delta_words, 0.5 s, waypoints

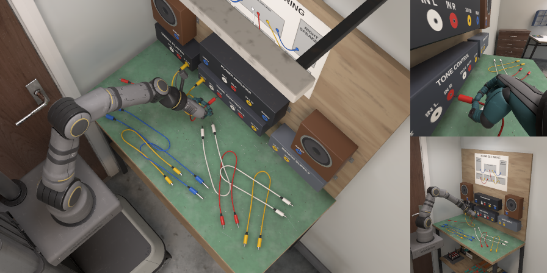R 9 1478 725, 45 74 50, 62 14 -77, 0, tips 15 28 91, 16 42 92, 5 38 52. Base. Camera 1593, 0 92 39, 100 0 0

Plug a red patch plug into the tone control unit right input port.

R right 9 away 7 tipright 1t501510495i502490493m500500500 B500500500
